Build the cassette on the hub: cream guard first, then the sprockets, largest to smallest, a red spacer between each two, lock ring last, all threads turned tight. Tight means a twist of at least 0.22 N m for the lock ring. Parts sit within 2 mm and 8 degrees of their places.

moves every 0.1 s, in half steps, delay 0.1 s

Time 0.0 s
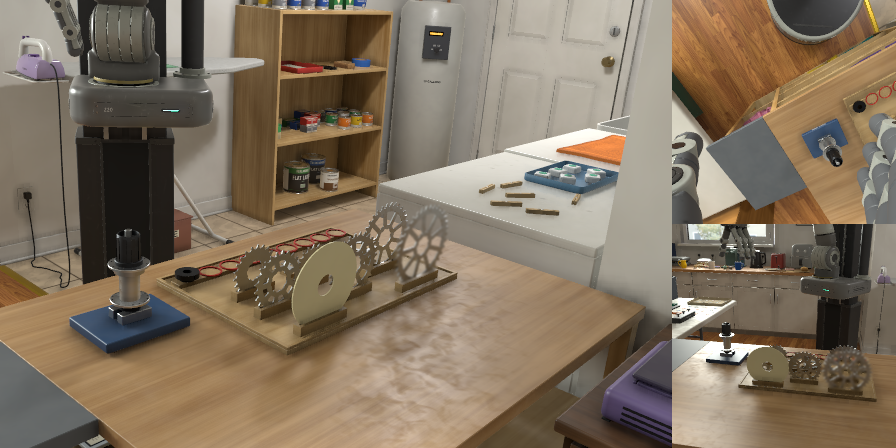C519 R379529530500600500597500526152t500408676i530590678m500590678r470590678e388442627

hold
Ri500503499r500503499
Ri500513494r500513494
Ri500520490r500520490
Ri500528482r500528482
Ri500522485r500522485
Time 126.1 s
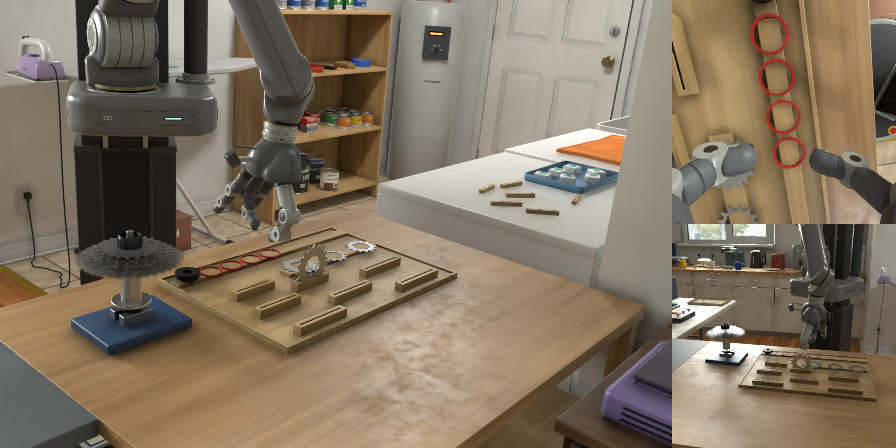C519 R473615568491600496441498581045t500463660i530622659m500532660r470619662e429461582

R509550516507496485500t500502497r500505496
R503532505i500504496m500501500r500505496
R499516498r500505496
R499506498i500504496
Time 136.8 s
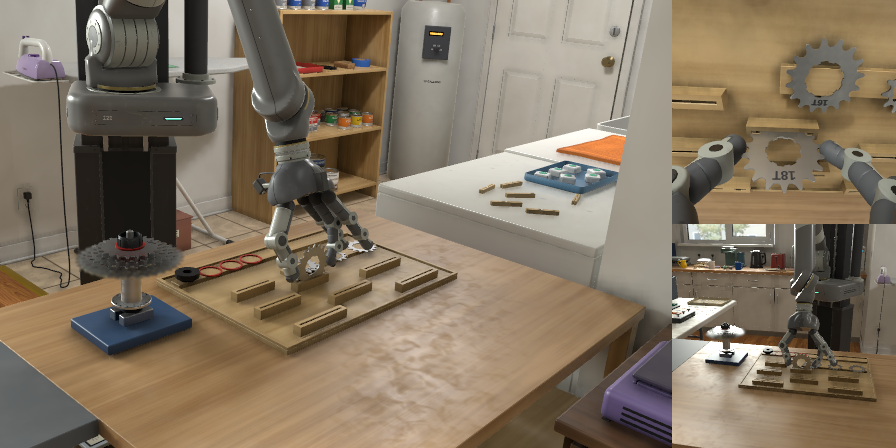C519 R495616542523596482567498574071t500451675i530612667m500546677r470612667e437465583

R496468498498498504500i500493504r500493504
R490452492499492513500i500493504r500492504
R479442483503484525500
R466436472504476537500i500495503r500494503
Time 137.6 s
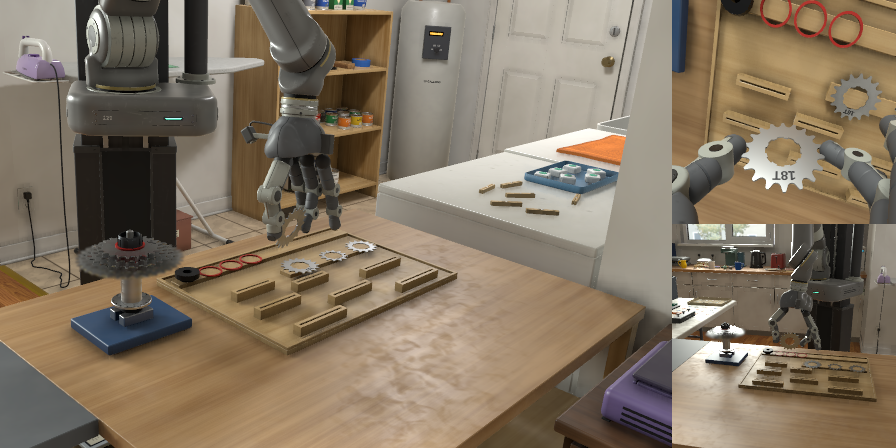C519 R484595534495599485545516588071t500451675i530598675m500546677r470596676e429459586

R434454451504470551500i500499500
R434458451503470549500
R431462450501470550500
R430466452502470552500i500498501
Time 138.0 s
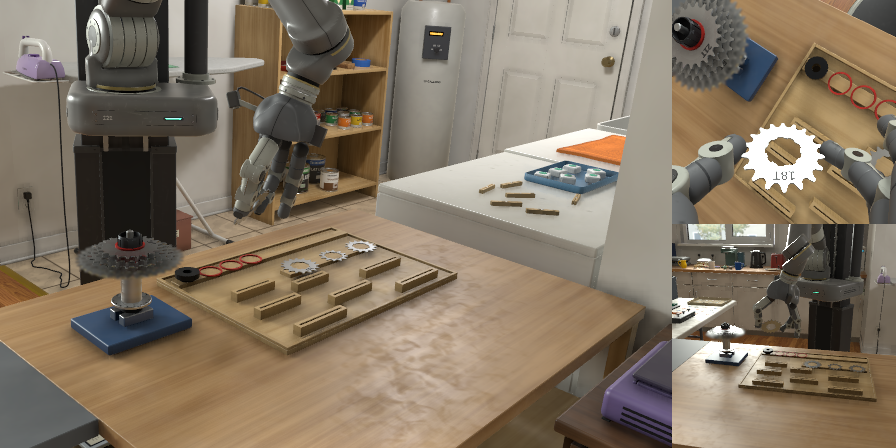C519 R469585524464592482516525596071t500451675i530596676m500546677r470595676e433461585

R430470449502470552500
R427474448501468550500
R425482448501468550500
R423490449501468550500
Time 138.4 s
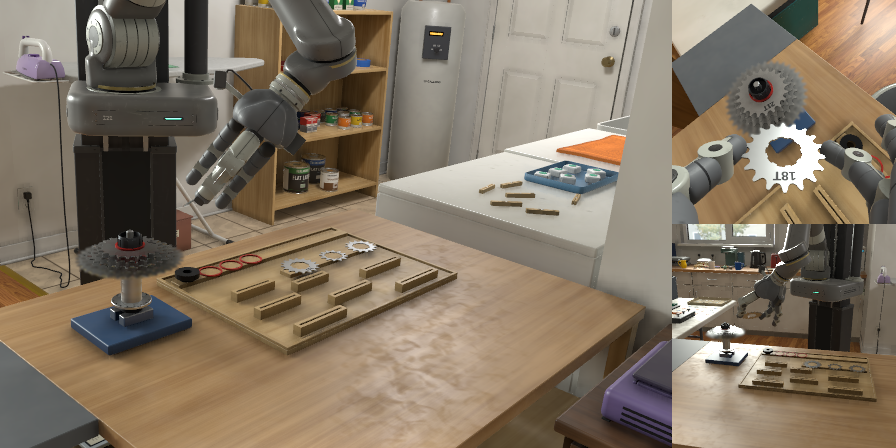C519 R453577513439574472484523596071t500451675i530595677m500546677r470595676e439465584

R426506449502468552500
R431524453501470550500
R443542464502472545500
R461556476502476538500
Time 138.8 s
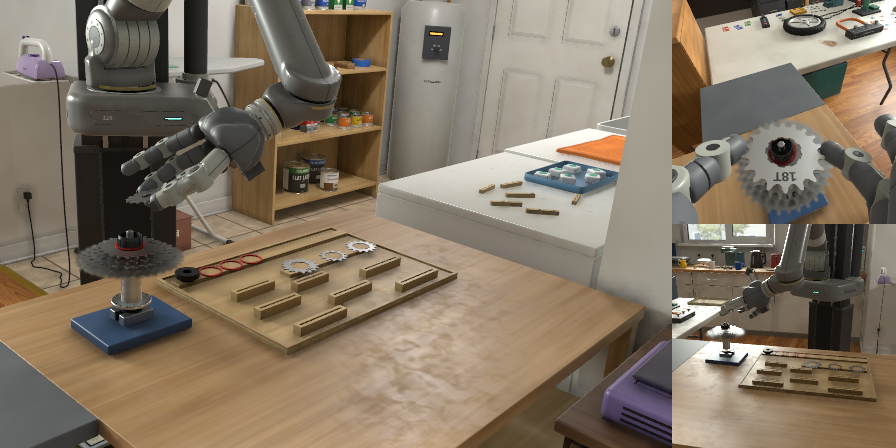C519 R439577503425552459459512590071t500451675i530594677m500546677r470595676e446472582

R479554488501484526500
R492538496499492513500
R497520500
R498508501500498500500
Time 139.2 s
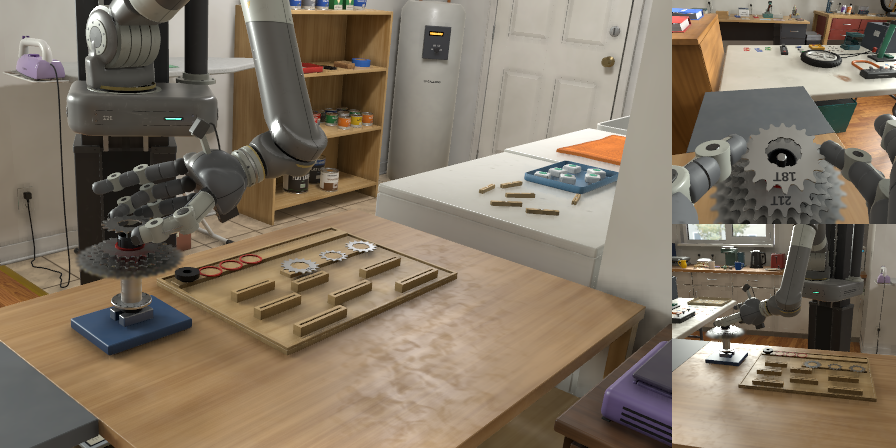C519 R431588498421534448445499583071t500451675i530594677m500546677r470595676e454482579

hold
hold
R499500498502500499500
R500502497502502499500
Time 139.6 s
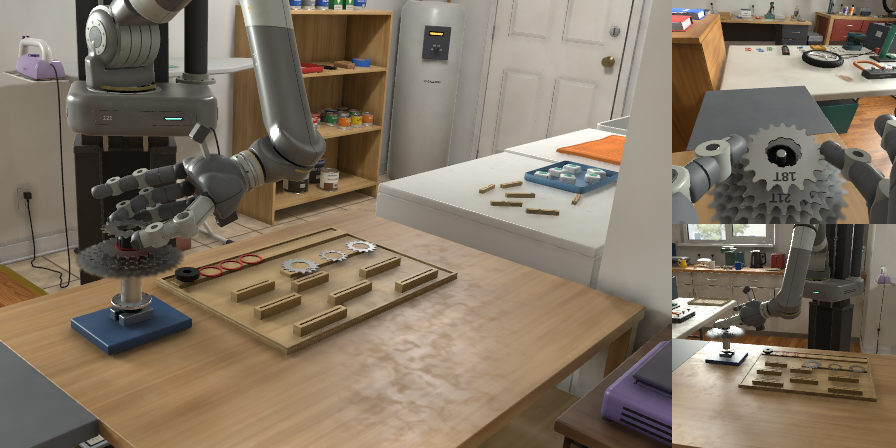C519 R431589498422534448444499583071t500451675i530594677m500546677r470595676e454483579

R500506497502502499500
R502510499502502499500
R502510499
R500510500
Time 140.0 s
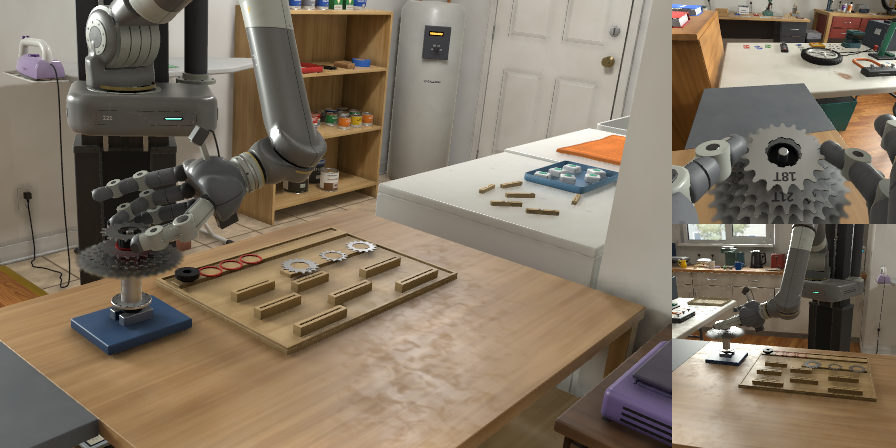C519 R432590497422535449445499584071t500451675i530594677m500546677r470595676e454484578

R500508500
R500506500
hold
hold
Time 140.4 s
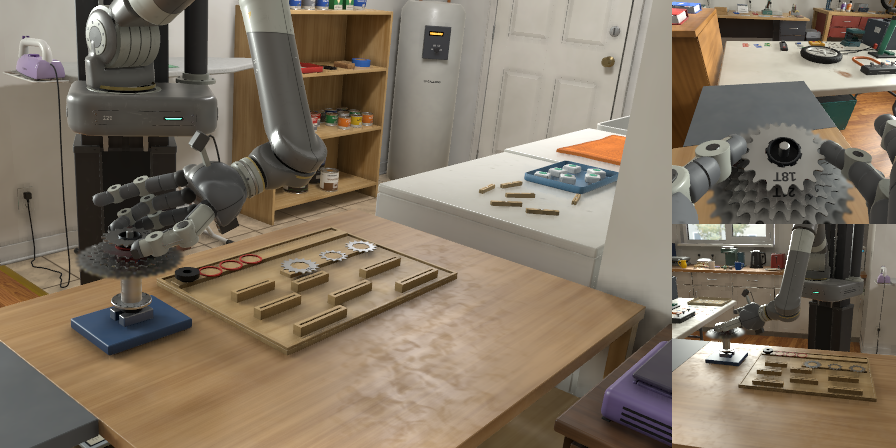C519 R432592497421535449445499584071t500451675i530594677m500546677r470595676e455485577

hold
R500500500t500505500m500493500
R500502500t500501500m500499500
R500500500t500499500m500501501
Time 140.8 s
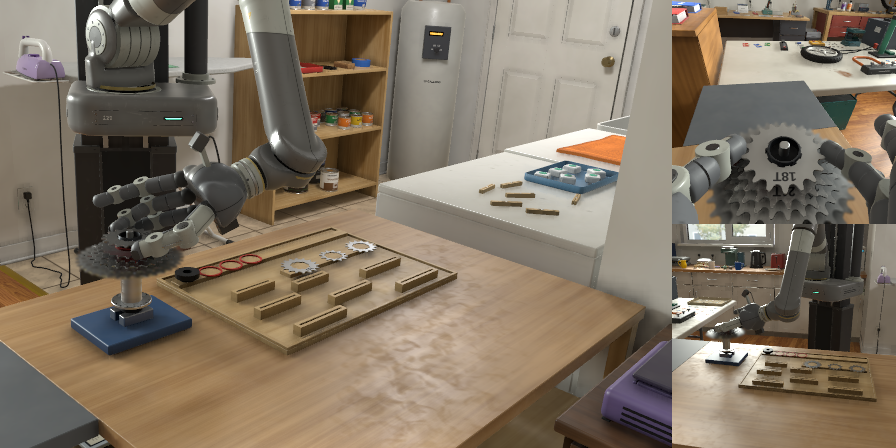C519 R432592497421535449445499584072t500451675i530594677m500546677r470595676e455485577

Rt500497500m500503500
R498494501t500496501m500503501
R498492501t500489501i500509496m500510500r500508496
R500494500t500486501i500517491m500514500r500517491
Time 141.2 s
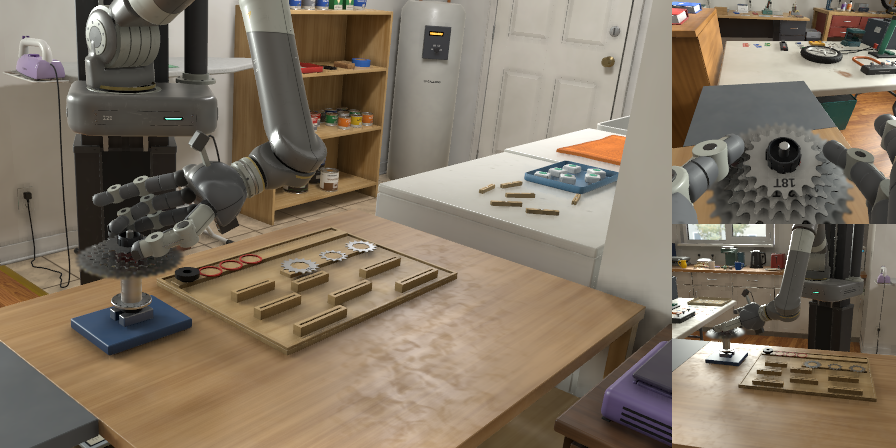C519 R431591497421535449445499584079t500448676i530595677m500550678r470595676e455485577

Rt500487500i500518489m500511500r500520488
Ri500514490r500519487
Rt500497499i500513490r500513490
Rt500501499i500512491r500510492
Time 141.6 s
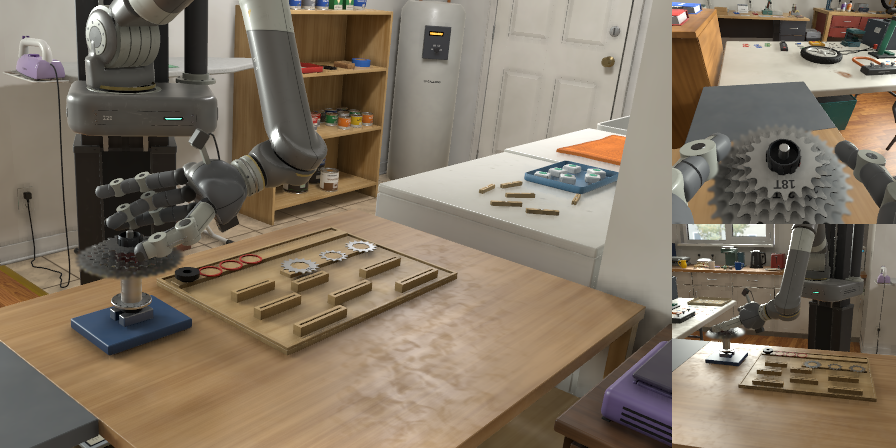C519 R432591497421535449445499584104t500434677i530614665m500562678r470617664e454484577

R500498500t500500499i500509493m500496500r500506495
R501488504502500499500t500508500m500489500
R505476511505500494500t500512500m500488500
R518470533510498483500m500488500
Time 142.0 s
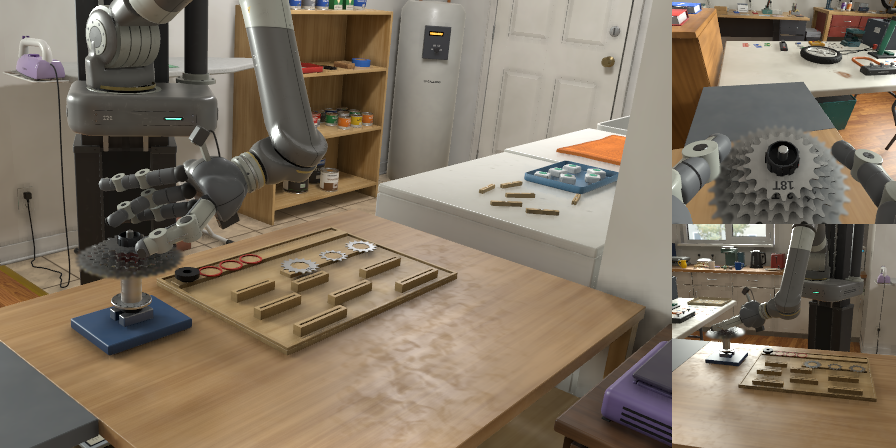C519 R432589498422537450445498584095t500437676i530623658m500556678r470624657e454483578

R530470557516498474500t500508500m500488493
R542488581523498470500t500505500m500488488
R547508592526500464500t500505500m500487483
R551524594527500462500t500510492m500496492
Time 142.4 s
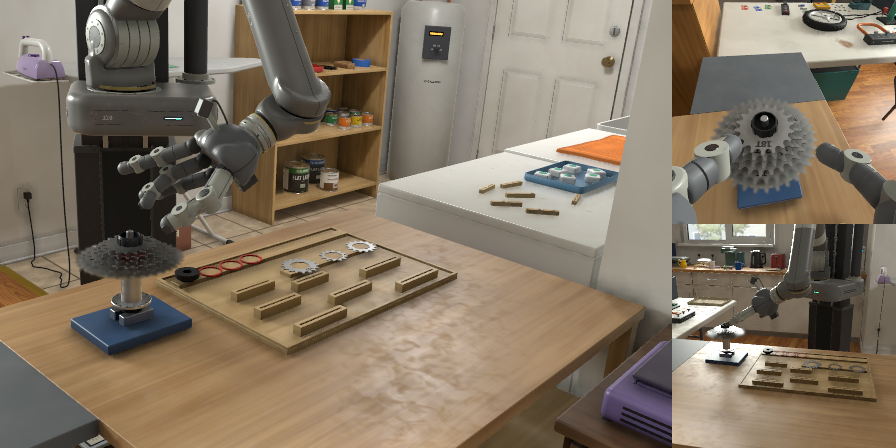C519 R440586512432558454443498582069t500447676i530622659m500539670r470624657e445469584

R551532594529498461500t500512488m500497493
R549540595529498461500t500512485m500499497
R547544592529498461500t500509492m500498498
R547550589530498462500t500503502i500500499m500495497r500497502
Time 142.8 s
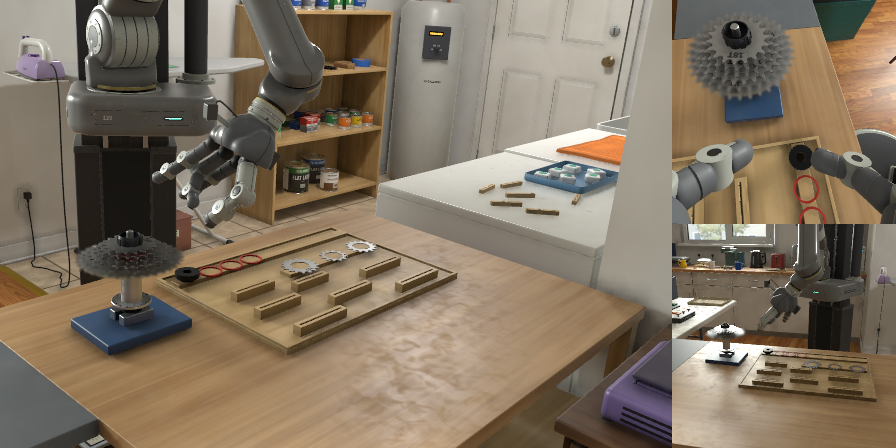C519 R450592530450579465442499581052t500459666i530622659m500534661r470624657e434460588

R546554587530498462500t500498501i500502498m500499500r500500499
R544560584530500459500t500500495r500501499
R539566580530500459500t500502493m500502501
R532574568527498462500t500500499m500498499r500500501
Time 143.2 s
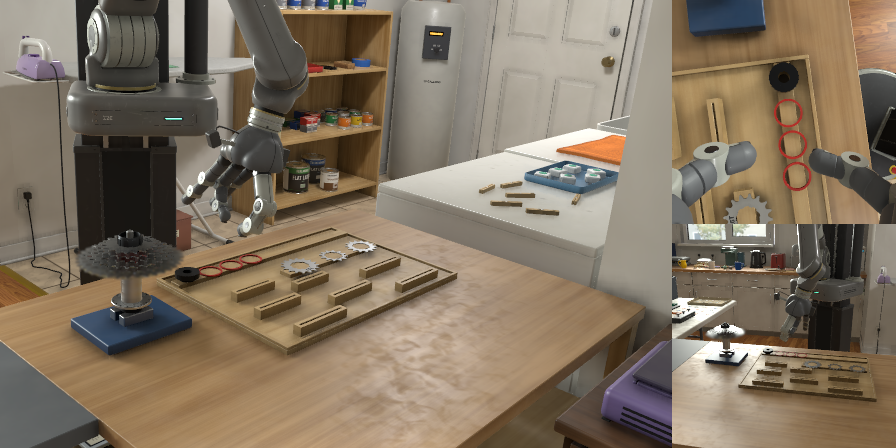C519 R462606552478597485440499580046t500463661i530621661m500532660r470624657e427457587

R527576552523498467500t500499501i500505496m500501500r500500501
R516568533517498476500t500500499
R509552516510500486500t500501498i500503497
R502532506505500494500
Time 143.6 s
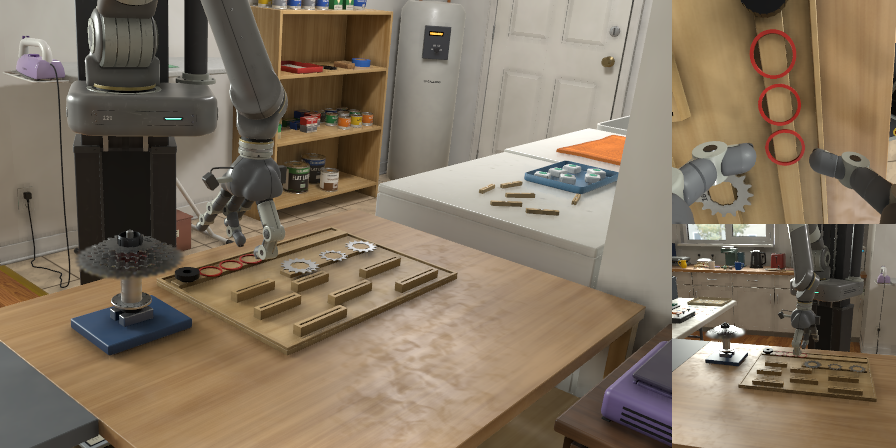C519 R467621562498600498439500579046t500464659i530624657m500533660r470624658e425463577

R500516503r500501499
R497506500
hold
Rr500502498
